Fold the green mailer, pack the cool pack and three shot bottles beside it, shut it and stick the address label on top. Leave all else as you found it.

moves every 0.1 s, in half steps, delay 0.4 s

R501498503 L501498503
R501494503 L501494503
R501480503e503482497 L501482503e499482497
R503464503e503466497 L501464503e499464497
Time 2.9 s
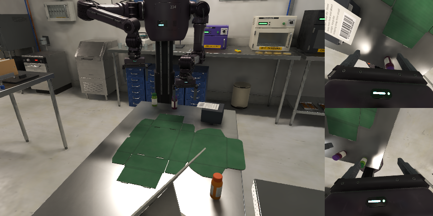C525 R463588531500600500400500491110e400495558 L533617525500600500400500491110e563571610

R503452503e503456499 L503452503e497456495
R501448503e501456498 L503448503e497458495
R501452503e501458498 L502452501e497458495
R501456503e503460499 L502458501e497458495
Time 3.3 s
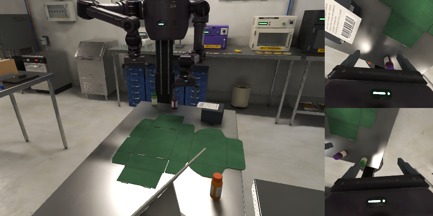C525 R463585531500600500400500491110e399493558 L533614525500600500400500491110e563570610

R501460503e503460497 L501462503e499458496
R502464501e503462497 L501466503e499458497
R502478501e504470495 L501476503e497464497
R503492503
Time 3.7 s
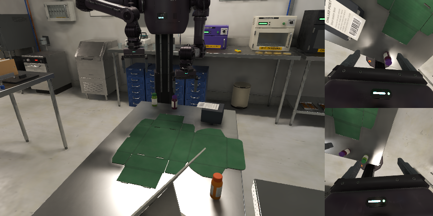C525 R463574531500600500400500491110e399484558 L533603525500600500400500491110e563560610

hold
hold
L502498501
hold
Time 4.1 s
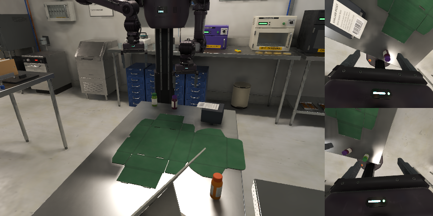C525 R463568531500600500400500491110e400475558 L533597525500600500400500491110e563552610

B499499502
B496494507
B492486514
B487477523
B482470531
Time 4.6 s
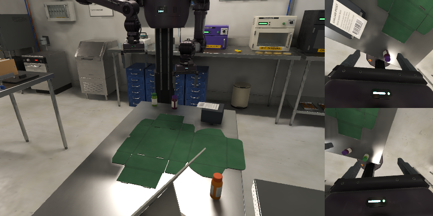C525 R463568531500600500400500491110e400475558 L533597525500600500400500491110e563551610

B479463537
B476457543
B473452549
B471448554
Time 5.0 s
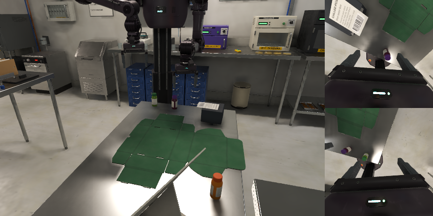C525 R463568532500600500401500487110e397475556 L533597529500600500401500487110e558551616

B470445557
B469442559
B468440561
B468440561
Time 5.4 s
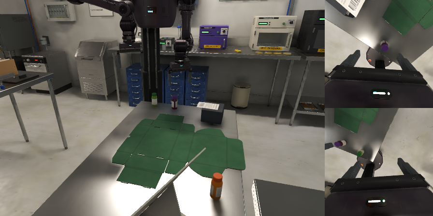C525 R456568536500600500403500474110e388475551 L526597542500600500404500474110e540551631

B468441560
B469443558
B471447556
B473451552
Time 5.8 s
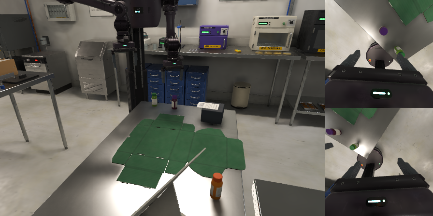C525 R448568538500600500410500457110e378475541 L515597557500600500410500457110e513551647

B475456546
B478461540
B481468533
B485475526
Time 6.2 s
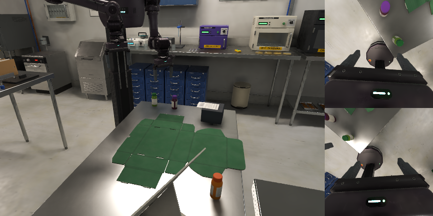C525 R438568539500600500419500441110e371475529 L501597570500600500419500441110e484551658

B490482519
B494490511
B498496504
B502496501
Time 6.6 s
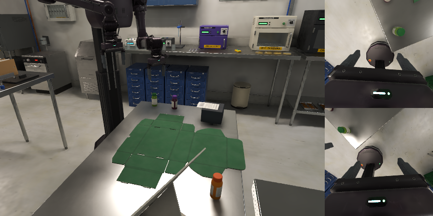C525 R432568539500600500427500431110e367475521 L491597577500600500427500431110e462551663

B504492503
B506486506
B508481509
B510475511
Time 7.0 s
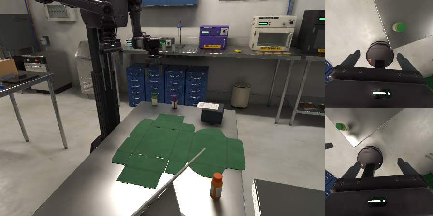C525 R431568539500600500430500429110e366475518 L488597579500600500430500429110e455551663

B512471513
B514466515
B516463517
B518459518
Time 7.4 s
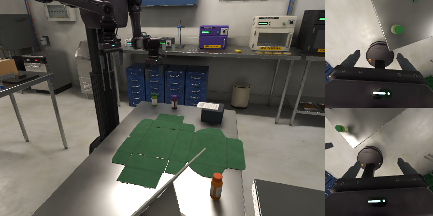C525 R431568534500600500431500427110e365475511 L487597575500600500431500427110e453551659

B520455520
B521452522
B522449523
B524447524
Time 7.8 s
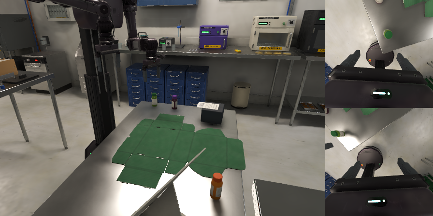C525 R430568521500600500435500424110e366475495 L484597565500600500435500424110e447551646

B525444525
B526442526
B526441527
B527440527
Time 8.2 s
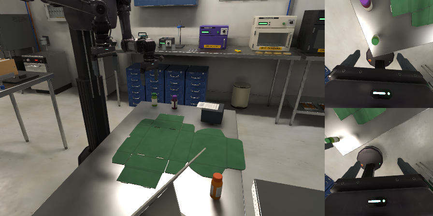C525 R430568501500600500440500420110e368475472 L481597549500600500440500420110e439551628

B527439527
B527439527
B527440528
B527441527
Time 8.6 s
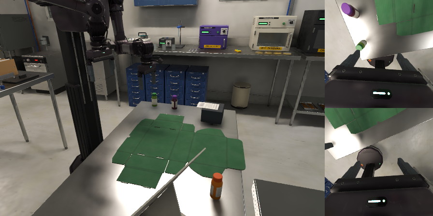C525 R432568478500600500446500416110e372475444 L480597529500600500446500416110e431551605

B526441526
B525443526
B525445525
B524447524
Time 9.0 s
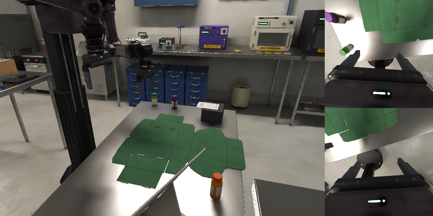C525 R436568453500600500454500411110e380475414 L479597508500600500454500411110e424551580

B522449523
B520453521
B519456519
B518460518
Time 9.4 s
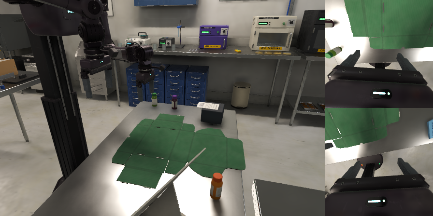C525 R442568431500600500461500408110e389475387 L481597489500600500461500408110e420551556

B516464517
B514469515
R499498504 B512473512
B509477510
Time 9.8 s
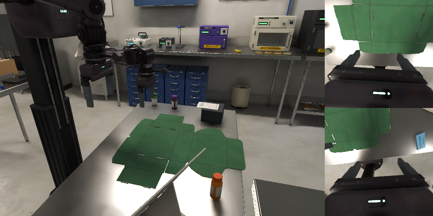C525 R448568412500600500467500406110e398475365 L483597473500600500467500406110e418551536

B507482508
B505487506
B503492503
hold
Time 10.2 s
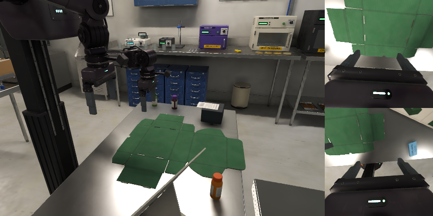C525 R454568400500600500471500404110e406475351 L485597462500600500472500404110e417551522

hold
L501502504498500499480
L511518512497500497500
L524534518495500496461
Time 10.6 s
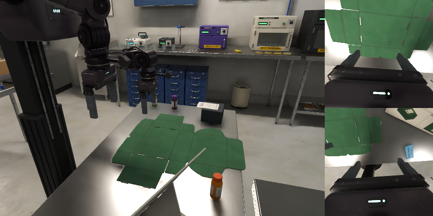C525 R456568395500600500473500404110e408475345 L486597458500600500473500404110e417551516

L529542520495500496500
L531542520494500494460
L530542524492500493471
L530542526494500494466
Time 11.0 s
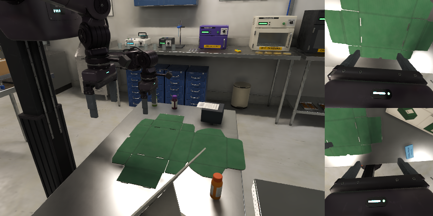C525 R456568396500600500473500404110e408475345 L487599459501600499473499404109e416551516

L530542524494500494500
L531542522494500494474
L531542522493500496500
L531544522494500494482
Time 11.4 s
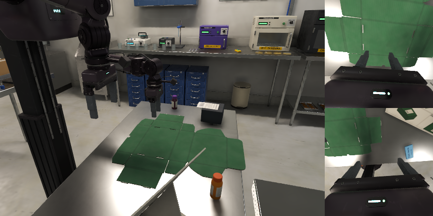C525 R456568395500600500473500404110e408475345 L494608463504600494473496404052e415551515

L525550520494500494500
L518556516495500496500
L510552509
L501546504
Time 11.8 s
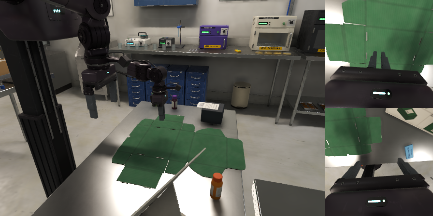C525 R456568395500600500473500404110e408475345 L501618468508599490473492404012e416551513

L497534501
L499524502
L499512504
L499504504
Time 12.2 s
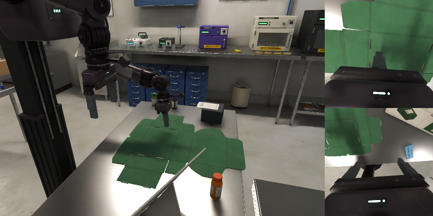C525 R456568395500600500473500404110e408475345 L506630471510599486473489404000e419550511

hold
hold
hold
R508500507501498498500
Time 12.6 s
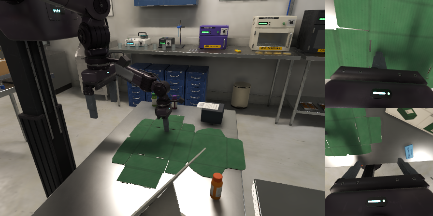C525 R455568395500600500473500404110e408475345 L506636471511598486473489404000e421550511

R520500515502492494500
R536500526501488490500e517516507 Le503498499
R550500535503486484500e522528511 Le503498497
R563502545504482480500e525532514
R573500554505478478500e530536518
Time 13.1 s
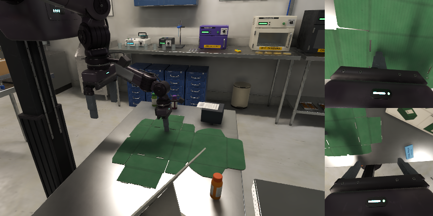C525 R456569395500600501474501404110e409475345 L506636471511598486473489404000e421550511

R583498564506478475500e531546522
R590496572506478473500e531556527
R591492577507480471500e530564532
R592488579508482469500e525570535
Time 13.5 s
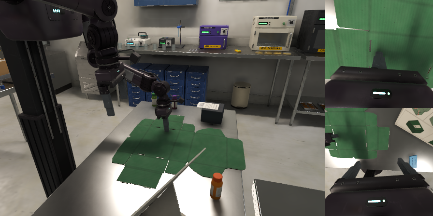C525 R467569402511599503485505401110e413480347 L506636471510598486473489404000e421550510

R591488577508488469500e519576540
R588490567507494471500e511584545
R582494553508500475500e501588549
R572502537507506479500e494588553
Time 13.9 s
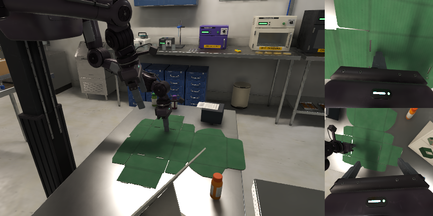C525 R487568417529595512503511401110e420492353 L506636471510598486473489404000e421550510

R560516517502510486500e486588557
R545532497502516494500e477584560
R526552483501520503500e468580561
R505570470500520508500e462574561
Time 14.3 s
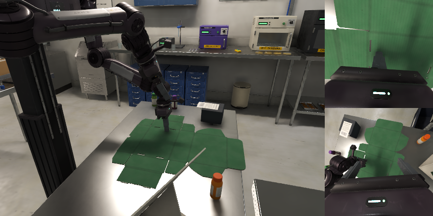C525 R506567432547586519512515402110e423509363 L506636471510598486473489404000e421550510

R486584464497520516500e458566560
R466596462497520522500e458556560
R450600465498518527500e457548556
R438598470500516527500e459540550
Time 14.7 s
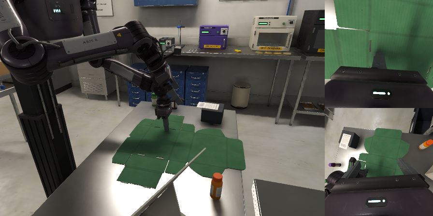C525 R517574432552584515502517401110e419528376 L506636471510598486473489404000e421550510

R432590477500514527500e463532545
R432580483500510525500e467524538
R438566489502508521500e473516531
R447550494501504517500e482510524
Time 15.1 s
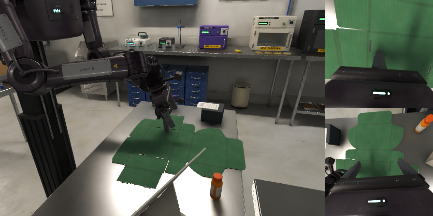C525 R510594424540591508485515402110e409541389 L506636471510598486473489404000e421550510

R465530499500502513500e491506516
R482514498
hold
hold
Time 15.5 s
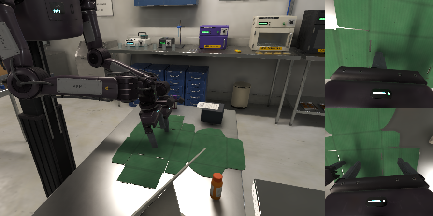C525 R496613419522597506474512404110e401547398 L506636471510598486473489404000e421550510

hold
R499498502
hold
R499498502
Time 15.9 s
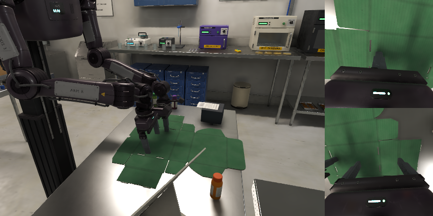C525 R491617419516598506473511404110e399548400 L506636471510598486473489404000e421550510

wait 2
R500508506500500500480
R501518511500500500461
R501522511
R501520509500502500460
R503522511500500500460
R503522511500500500460
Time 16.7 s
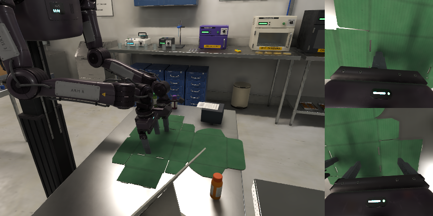C525 R491618420516598506473511404110e399548400 L506636471510598486473489404000e421550510

R501522511500500500464
R501520511500500500460
R502520513500500500473
R501524511500500500476
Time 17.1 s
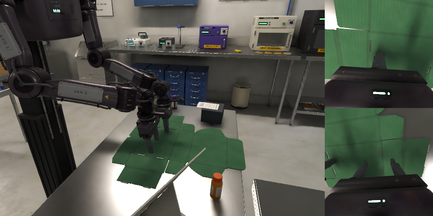C525 R492624422516599506473510404060e401547399 L506636471510598486473489404000e421550510

R500528508
R500528506
R501526504 L497506503
R498524499 L495508503
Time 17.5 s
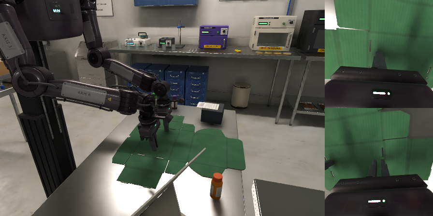C525 R493629424516599506473510404005e403546400 L506636471510598486473489404000e421550510

R489514496 L489508496
R479502487 L476508490
R461504477 L459508479
R449504467 L444510470
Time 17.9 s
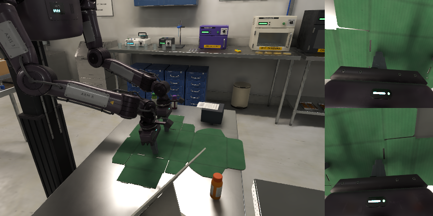C525 R493635425516599506472510404000e405546401 L506636471511598486473489404000e421550510

R444504466 L442510465
R449500469 L445506468
R469482480 L462486480
R493464487 L489468496
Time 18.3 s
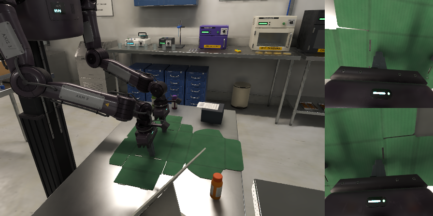C525 R488635422516598506473511404000e401547399 L502636468512598486473490404000e418550511

R508464482497500501500 L518464516500500500500
R515476465496500501500 L535478534503500499500
R525486441494500500500 L556490547505500497500
R531496422493500502500 L571496556507500498500
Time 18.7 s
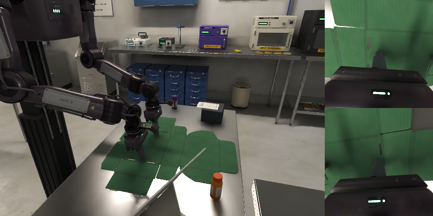C525 R480633417516598506472511404000e391548395 L493633463511599487472490404000e412551511

R534498412493500502500e548478473 L576498559507500498500
R533498414493500502500e549476471 L575498561507500498500
R533498414493500502500 L574498563507500498500
R529498421493500502500 L567498559507500498500
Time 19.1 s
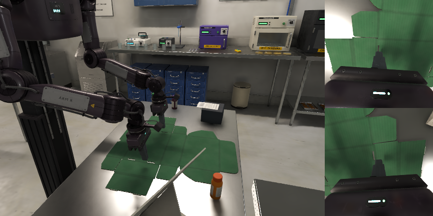C525 R484629406515599503472507404000e393548393 L503630471512599489472493404000e415551512

R517496453 L541498536
R502496486 L511498512503500499500
R496496499498500499500
hold
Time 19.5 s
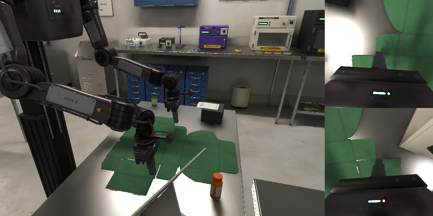C525 R493629387513599498472502404000e403543387 L520630484513599495472498404000e429549514

hold
R499500502
R511512506500498500500 L503510505500498500500
R526530510500494500500 L505528512500494500500
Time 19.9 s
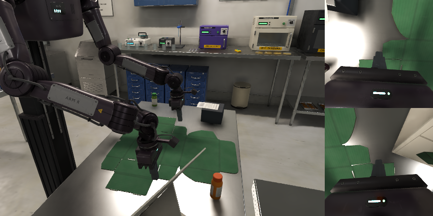C525 R494629383513599496472500404000e406541386 L524629487514599496472500404000e433547515

R526538512 L504536514498494499500
R513534506498498499500 L502530507498496499500
R501522503 L497518501
L496506499
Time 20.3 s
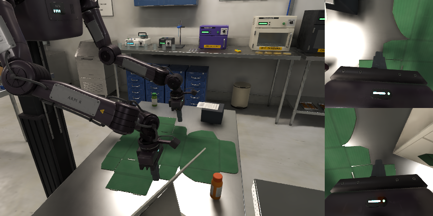C525 R496631383513599497473500404000e407540386 L524631488514599497474500404000e434547515

hold
hold
L496508499
Le513496512
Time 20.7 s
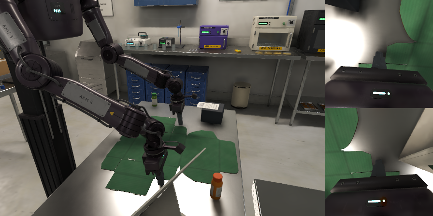C525 R499636384513599496475499403000e415537389 L525636489514599496476500403000e437546514

Le518494522
Le518494522
R498506506 L495506494
R500504515 L494504486
R503504524 L493504477
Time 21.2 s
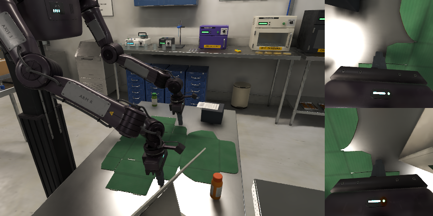C525 R499636384513599496475499403000e416537390 L525636489514599497476500403000e438545515

R504504528 L490502472
R502496526 L491496474
R501484523505498497500 L493482487496500501500
R502466520508498496500 L495466488493502502500
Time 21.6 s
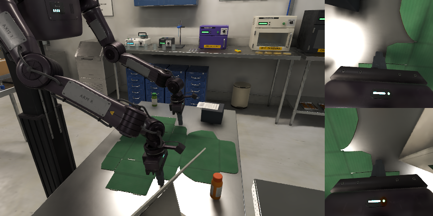C525 R499636385513599495475499403000e416537390 L525636489514599497477500403000e440545518

R501454523509498497500 L491456482493502502500
R498466514 L493468489
R494502494503500499500 L499502510
R492530479497500501500 L503530524500500500500
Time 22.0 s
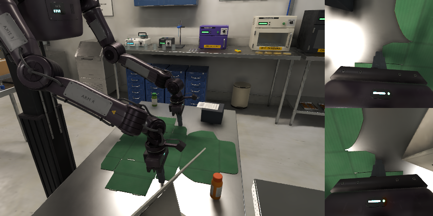C525 R500636387513599495475499403000e415538390 L524635485514599497477500403000e438546517

R496536486 L505538518503500499500
R499526504 L500528500
R498510518503500499500 L492510485498500499500
R501488523509500497500 L488488477491500501500
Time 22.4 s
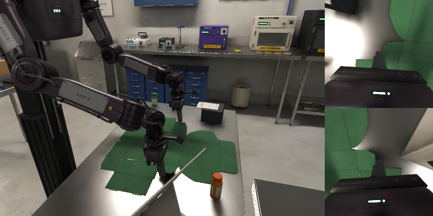C525 R500631388514599498476502403000e412539389 L524630485513599494476498403000e436546518

R502468521516500495500 L490468478482500505500
R506454529523500493500 L492452472477502505500e490504491
R508452542525500493500 L487452460475502505500
R512458556523500495500 L483460447477500505500
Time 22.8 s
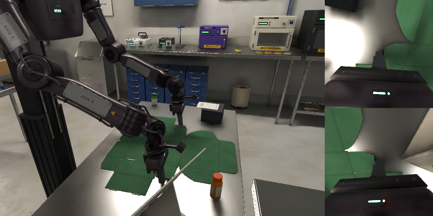C525 R500636387513599498476501403000e415538390 L525636486513599495476498403000e439545517

R515472572518498495500 L479476433484500505500
R518488571511500497500 L484490432489500503500
R514496563507500498500 L486496439
R512508556 L484508445496500501500
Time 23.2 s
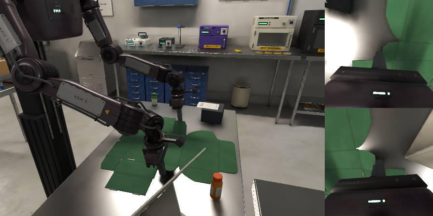C525 R501628391517598511475515404000e412539389 L523627482510598481476484404000e435547516

R508522555 L483522448
R508532549 L485534455
R506540535 L489540467
R504536520 L494534479
